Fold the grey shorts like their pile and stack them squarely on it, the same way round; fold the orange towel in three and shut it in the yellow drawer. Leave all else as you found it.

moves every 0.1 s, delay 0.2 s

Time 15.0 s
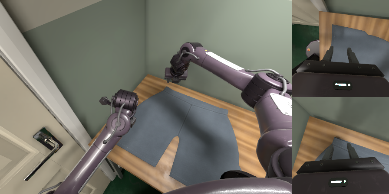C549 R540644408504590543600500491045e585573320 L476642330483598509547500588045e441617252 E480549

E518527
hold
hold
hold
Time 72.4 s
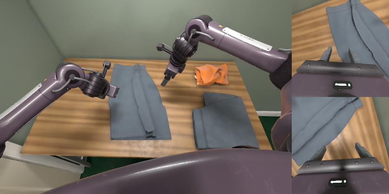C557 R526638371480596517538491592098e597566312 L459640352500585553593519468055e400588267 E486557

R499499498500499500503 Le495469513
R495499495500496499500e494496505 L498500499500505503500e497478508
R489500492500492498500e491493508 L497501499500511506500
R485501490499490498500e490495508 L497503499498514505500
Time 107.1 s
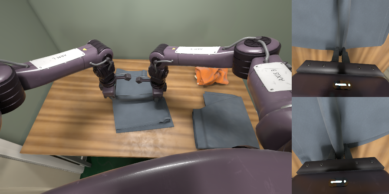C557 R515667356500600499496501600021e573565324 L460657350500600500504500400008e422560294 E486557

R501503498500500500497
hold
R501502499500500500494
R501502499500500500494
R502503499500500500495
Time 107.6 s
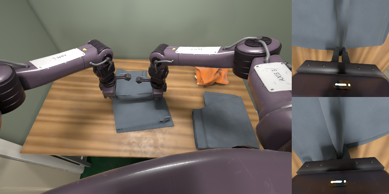C557 R515667356500600499496501600013e573565324 L460657350500600500504500400008e422560294 E486557

R502503499501500500495
hold
hold
hold
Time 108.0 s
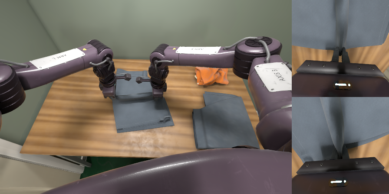C557 R515667355500600500496500600009e573565324 L460657350500600500504500400008e422560294 E486557

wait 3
R501499499 L500496499
R502495499 L500492499
R501491498 L500489499
R500488497 L500488498
R500486497 L499487498
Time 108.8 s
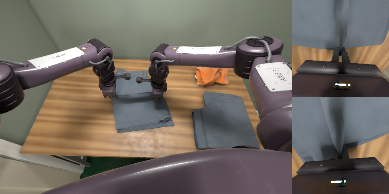C557 R515666355500600500496500600009e574565323 L460656350500600500504500400008e422559293 E486557

R500485497 L499486498e502488502
R500484498 L500485498e502485501
R500484498 L500484498e501487500
R500484497 L499485498e502487501
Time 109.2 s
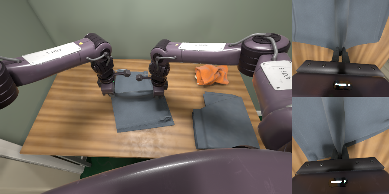C557 R515661354500600500497500600009e576562323 L460651350500600500504500400008e420555293 E486557

R500484498 L499485498e502485502
R500485497 L500485499e502486502
R500485497e498489502 L500485499e503488501
R500485498e497487502 L499487498e504489500
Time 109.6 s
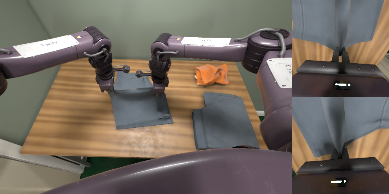C557 R515654354500600500496500600009e578559323 L460644350500600500504500400008e420548293 E486557

R500487498e497489502 L499488498e503489500
R499489497e497490502 L499489499
R500491498e498491501 L499491498
R500494498
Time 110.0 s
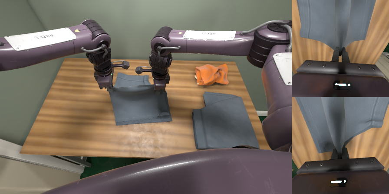C557 R515649354500600500496500600009e578554324 L460639350500600500504500400008e420542293 E486557

hold
hold
L500499499
hold
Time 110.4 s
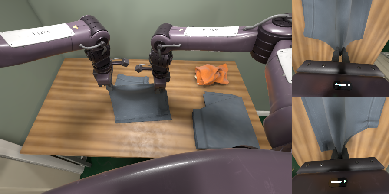C557 R515646353500600500496500600009e578552324 L460636350500600500504500400008e420541293 E486557

hold
hold
R500496499e496497501 L499496498e502499501
R500489499e496491501 L499489498e502492501
R499482499e496483501 L499482498e502484501
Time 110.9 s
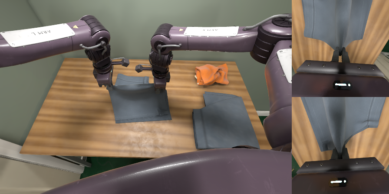C557 R515646353500600500496500600009e578552324 L460636350500600500504500400008e420541293 E486557

R500476498e496478501 L500476498e503478501
R500472498e497476501 L500472498e503476501
R500471498e497476501 L500471498e502476501
R500473499e497477501 L499474498e502478501
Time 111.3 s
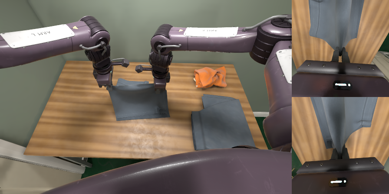C557 R515646353500600500496500600009e578551324 L460637350500600500504500400008e420540292 E486557

R500478499e496479501 L499479499e503480501
R499485499e495483501 L499485499e504484502
hold
hold
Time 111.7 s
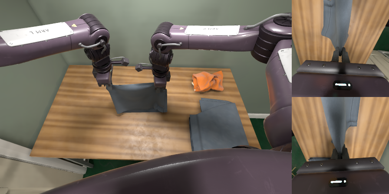C557 R516645353500600500496500600009e579551324 L460635350500600500504500400008e420541292 E486557

hold
hold
R500498498
hold
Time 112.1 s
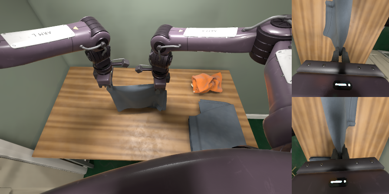C557 R515646353500600500496500600009e578552324 L460637350500600500504500400008e420542292 E486557

hold
R500497499 L500497498501500500500
R499489500502499500500e498490501 L500490498503499500500
R499481500505498500500e501482499 L499482498505499500500
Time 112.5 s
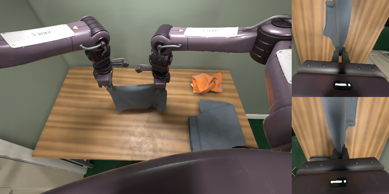C557 R515646353500600500496500600009e578552324 L460637350500600500504500400008e420541292 E486557

R499477501506498500500e502483499 L498478497505498500500
R499477501505498500500 L498478497505498500500
R499479503505498500500 L500479498505498501500e496484495
R499480504506497501500e501487498 L499481499505498501500e498481495
